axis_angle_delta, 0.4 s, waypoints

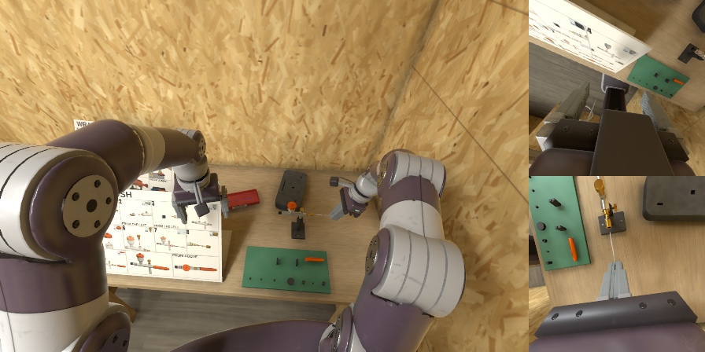R 457 -336 112, 9 36 -93, 97 -24 0, 0. L 407 71 291, 0 0 -100, 0 -100 0, 94. Base. Camera 22 -16 810, 68 -12 -72, -17 -99 0

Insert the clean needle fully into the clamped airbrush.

right position: 0.2 0.8 -0.1; gripper: 0.0
left position: 0.0 0.0 0.0; rotation: -0.76 -0.65 0.00 0.1
base: 0.0 0.0 0.0
